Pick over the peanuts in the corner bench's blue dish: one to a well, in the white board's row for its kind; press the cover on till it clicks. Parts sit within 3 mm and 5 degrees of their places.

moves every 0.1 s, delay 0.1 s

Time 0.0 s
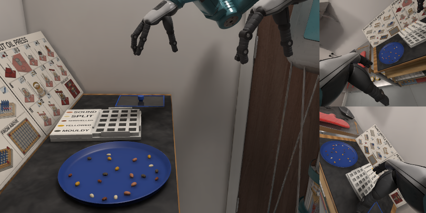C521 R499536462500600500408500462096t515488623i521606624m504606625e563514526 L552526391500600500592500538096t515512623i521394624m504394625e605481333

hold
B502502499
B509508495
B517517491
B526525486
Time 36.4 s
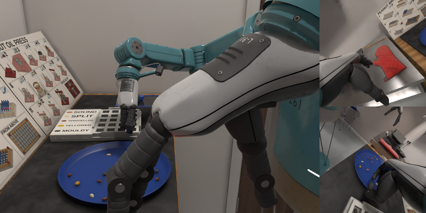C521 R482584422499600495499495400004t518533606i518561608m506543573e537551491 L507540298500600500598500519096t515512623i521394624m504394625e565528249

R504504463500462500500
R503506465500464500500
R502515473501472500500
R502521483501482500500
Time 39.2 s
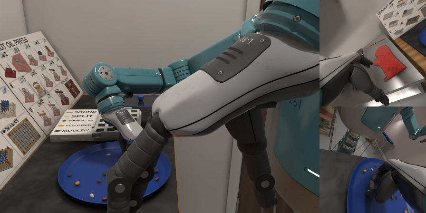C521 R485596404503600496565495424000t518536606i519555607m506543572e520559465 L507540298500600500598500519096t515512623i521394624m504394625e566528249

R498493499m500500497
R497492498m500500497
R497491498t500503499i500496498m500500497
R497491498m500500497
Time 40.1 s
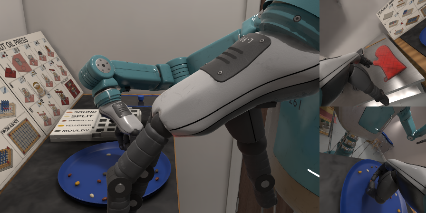C521 R484591403503600496565495424000t518537606i519554608m507544565e518557464 L507540298500600500598500519096t515512623i521394624m504394625e566528249

R500489509500503500500
R499480519500506500500
R497482537500511500500
R496490552500516500500
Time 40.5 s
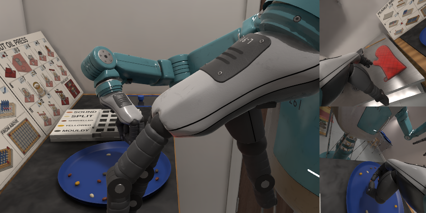C521 R484586409503600496560495420000t518537606i519554608m507544564e519555468 L507540298500600500598500519096t515512623i521394624m504394625e566528249

R496495559500519499500
R496496560500519500500
R496498560500518500500e530481539
R496500559500518500500
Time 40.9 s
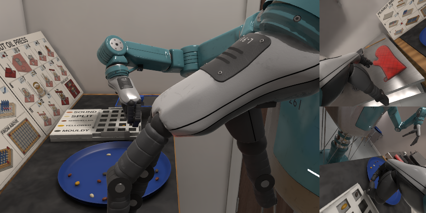C521 R482583434502600495536495407000t518537606i519554608m507544564e530551485 L507540298500600500598500519096t515512623i521394624m504394625e566528249

R495501559500518500500
R495503560500519500500
R496505560501519500500
R497506557501517500500
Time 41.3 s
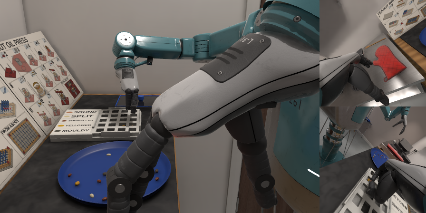C521 R481584459500600494509494401000t518537606i519554608m507544564e542542498 L507540298500600500598500519096t515512623i521394624m504394625e566528249

R497510544501513500500
R498514528500509500500
R499511513
R500504504501501500500
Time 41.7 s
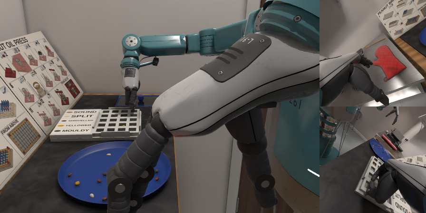C521 R480589476500600494492494401000t518537606i519554608m507544564e548537502 L507540298500600500598500519096t515512623i521394624m504394625e566528249

hold
hold
hold
hold
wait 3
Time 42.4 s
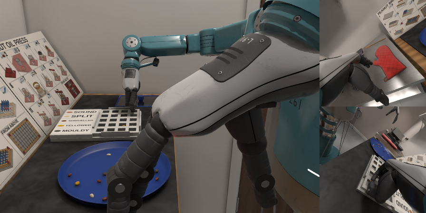C521 R480589476500600495492495400000t518537606i519554608m507544564e548537502 L507540298500600500598500519096t515512623i521394624m504394625e566528249

R499505500
R499508500t501502500i501497498
R500506500t500501500i500499499
Rt500499500i500501500
Rt500499500
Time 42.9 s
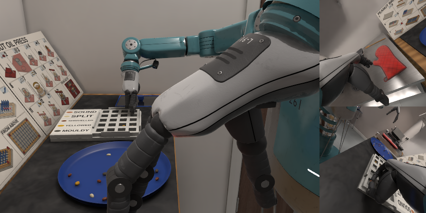C521 R480591476500600495492495400000t518537606i519555608m507544564e548539502 L507540298500600500598500519096t515512623i521394624m504394625e566528249

Rt500498500i500502500
Rt500496500i499506500m500500502
Rt500497500m500499505
Rt500499500m500499507
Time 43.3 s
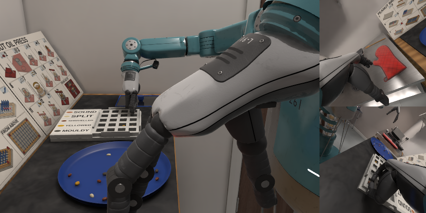C521 R480591476500600495492495400001t518535606i519557608m507544565e548538502 L507540298500600500598500519096t515512623i521394624m504394625e566528249

Rm500500506
R500495500m500500502
R500489498m500500502
R500486491500503500500m500500502
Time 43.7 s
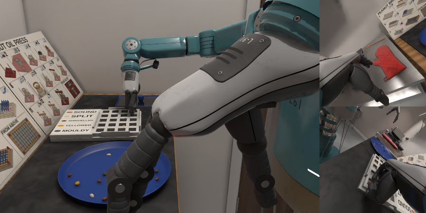C521 R480591476500600495492495400004t518534606i518561608m507543572e548538502 L507540298500600500598500519096t515512623i521394624m504394625e566528249

R501486480500507500500e506485507
R502490463500512500500m500501502e508482508
R503493448499516500500e509483507
R504495441499518500500
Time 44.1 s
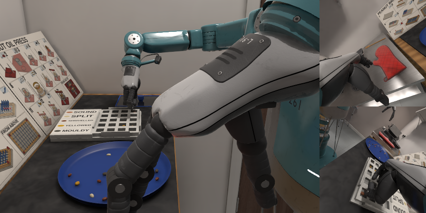C521 R480585468499600496482496402004t518534606i518561608m507543573e550533504 L507540298500600500598500519096t515512623i521394624m504394625e565529249

R504497439499519500500
R503498439499519501500
R503498439499519501500
R504499438499519500500
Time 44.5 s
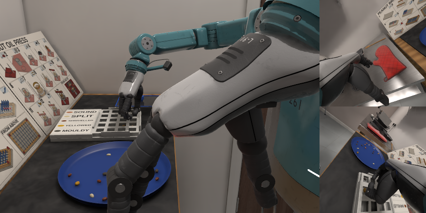C521 R481584443498600496456496410004t518534606i518561608m507544574e550533504 L507540298500600500598500519096t515512623i521394624m504394625e565528249

R503501438499519500500
R503502439499519501500
R503502440500519501500
R503503440500519501500
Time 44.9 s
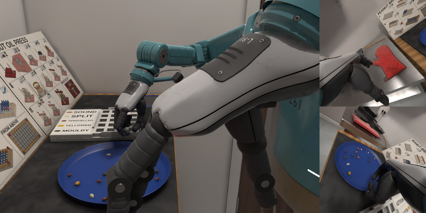C521 R482584417497600497434496425004t518534606i518561608m507544574e541549494 L507540298500600500598500519096t515512623i521394624m504394625e565528249

R503505442499519501500
R503513455499515501500
R502520471500509501500
R501516487500504500500
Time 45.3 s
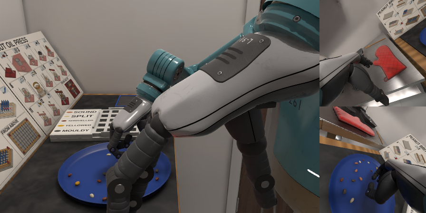C521 R483587393496600497417495445004t518534606i518561608m507544574e531565473 L507540297500600500598500519096t515512623i521394624m504394625e565528249

hold
R500501500
hold
R500502500
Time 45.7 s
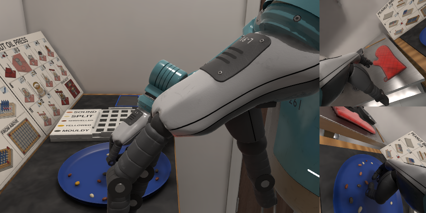C521 R483591390496600497415495448004t518534606i518561608m507544574e531568469 L507540298500600500598500519096t515512623i521394624m504394625e565528249

R501508497
R502513495
R502512496
R501507499
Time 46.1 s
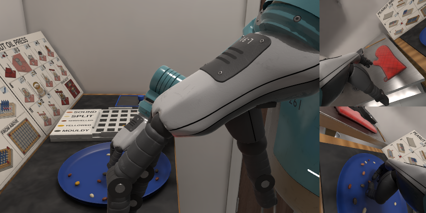C521 R484595389496600497415495448004t518534606i518561608m507544574e532569468 L507540298500600500598500519096t515512623i521394624m504394625e565528249

R500503500
hold
hold
Rt500502500i501497499
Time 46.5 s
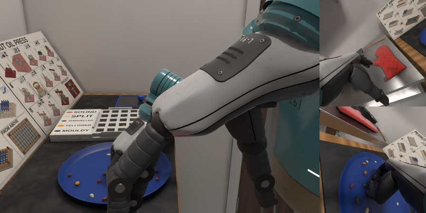C521 R484596389496600497415495448004t518534606i518561608m507544574e533570468 L507540298500600500598500519096t515512623i521394624m504394625e565528249

Rt500504501i501495500
Ri501495500
Ri500495500
Rt500499500i500499500
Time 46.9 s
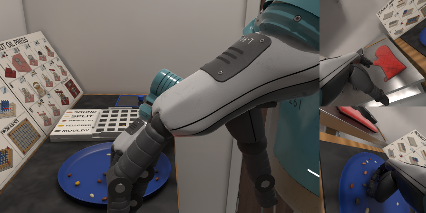C521 R484596389496600497415495448000t518537607i519557608m507544574e533570468 L507540298500600500598500519096t515512623i521394624m504394625e565528249

Rt500499499i500498499m500500499
Rt500501498i501497498m500500497
R500499500
R500496500t500503499i500497499m500500497
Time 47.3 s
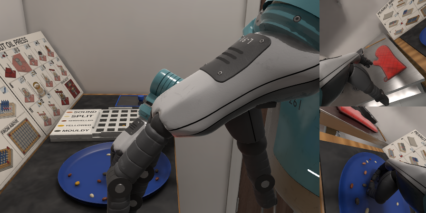C521 R484596389496600497415495448000t518536606i519555607m507544572e533570468 L507540298500600500598500519096t515512623i521394624m504394625e565528249

R499494502t500503499i500497499m500500497
R499492503m500500497
R498491504m500500497
R498491503i501496498m500500497
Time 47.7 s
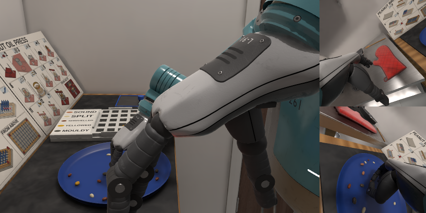C521 R484593389496600497415495448000t518537606i519555608m507544569e532569469 L507540298500600500598500519096t515512623i521394624m504394625e565528249

R499494502m500500497
Rm500500497
hold
hold
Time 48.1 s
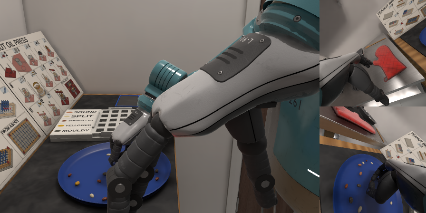C521 R483591390496600497415495448000t518537606i519555608m507544565e531568469 L507540298500600500598500519096t515512623i521394624m504394625e565528249

R499489509500501500500
R497479520500502500500
R494481538500503500500
R492490552501504500500
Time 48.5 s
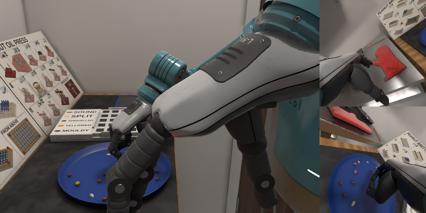C521 R483586396495600497414494449000t518537606i519555608m507544565e531566472 L507540298500600500598500519096t515512623i521394624m504394625e565528249

R491496560500505500500
R491497561500505500500
R491497560500506500500
R491498560500506500500
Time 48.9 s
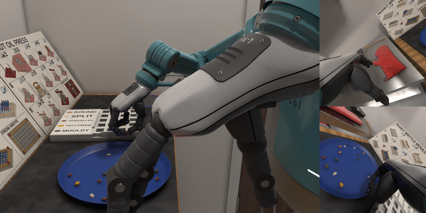C521 R479584421495600498411495456000t518537606i519554608m507544565e541555491 L507540298500600500598500519096t515512623i521394624m504394625e566528249

R492501561500505500500
R491502561501505500500
R491502560501505500500
R491503559500505500500e502408504
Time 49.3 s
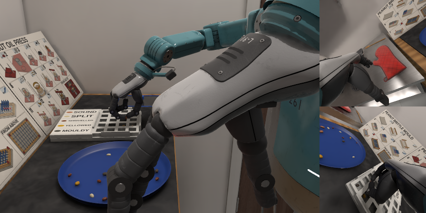C521 R476584447495600498407495463000t518537606i519554608m507544565e553532505 L507540298500600500598500519096t515512623i521394624m504394625e566528249

R491503559500505500500e499429495
R491504559500506500500e500455493
R493509546500504500500e497480495
R495513529500503500500e496497498
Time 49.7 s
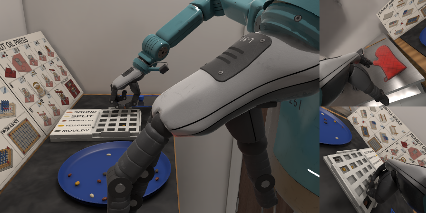C521 R473586471495600498405495470000t518537606i519554608m507544565e553501505 L507540298500600500598500519096t515512623i521394624m504394625e566528249

R498510514
hold
hold
hold
R500504500
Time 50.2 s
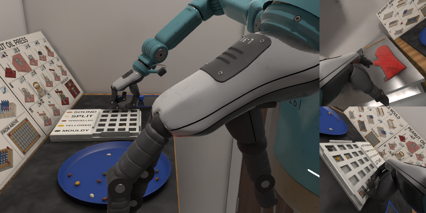C521 R472589477495600499404495471000t518537606i519554608m507544565e552500505 L507540298500600500598500519096t515512623i521394624m504394625e566528249

R500508500i500497498
R500507500t500501500i500499500
Rt500499500i500501500
Rt500498500i500502500
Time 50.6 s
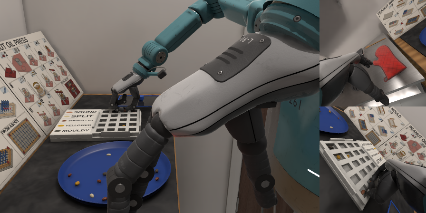C521 R472591477495600498404495472000t518536606i519554608m507544565e552503505 L507540298500600500598500519096t515512623i521394624m504394625e566528249

Rt500497500i500503500
Rt500497500i500503500
Rt500497500i500503500
hold
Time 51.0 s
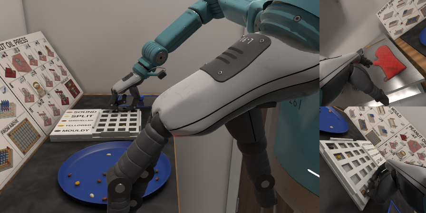C521 R472591477495600499404495471002t518534606i519557608m507544565e552503505 L507540298500600500598500519096t515512623i521394624m504394625e566528249

R500499500
R500494500
R500489498i499502500m500500502
R501486491500503500500t500501500m500499506
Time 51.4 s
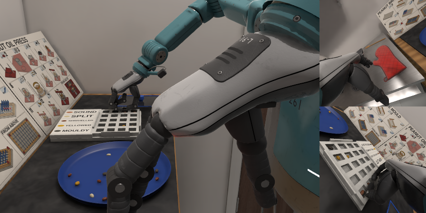C521 R472590477495600499404495471005t518532606i519559608m507544565e552502505 L507540298500600500598500519096t515512623i521394624m504394625e566528249

R504487481500506500500m500499507
R507492465500511500500m499500506
R509495450500516500500m499500502
R508495444500519501500m500500502
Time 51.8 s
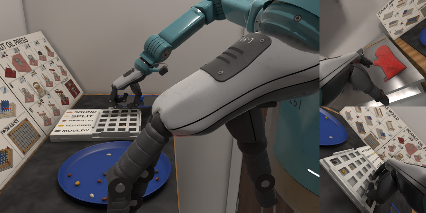C521 R474586466495600499402495483004t518533606i518561608m506543572e555505506 L507540298500600500598500519096t515512623i521394624m504394625e566528249

R509496446500520501500m500500502
R510497446501520500500
R511498444501519499500
R511499442501519499500
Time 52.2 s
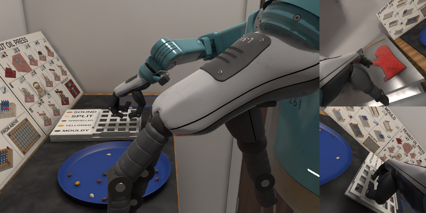C521 R477584442494600500401494512004t518533606i518561608m506543574e549540502 L507540298500600500598500519096t515512623i521394624m504394625e565528249

R511500443501518499500
R509501453501515499500e465530443
R507501464501510499500e465495469
R506501471500508500500e458462488
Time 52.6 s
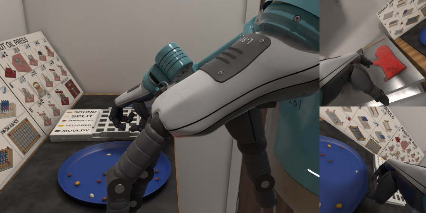C521 R481583420495600501407495535004t518533606i518561608m506543574e532563477 L507540298500600500598500519096t515512623i521394624m504394625e565528249

R505502476500508499500e455447491
R505503475500510499500e457445481
R507503467500512499500e458447463
R508502460500514499500e462452447
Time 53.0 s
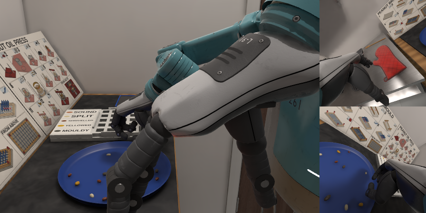C521 R483584408495600503412494547004t518533606i518561608m506543574e514545470 L507540298500600500598500519096t515512623i521394624m504394625e565528249

R508503453500517499500e469460434
R509504448500518499500e480471426
R509510454500515500500e490483436
R507519468499511500500e498492454
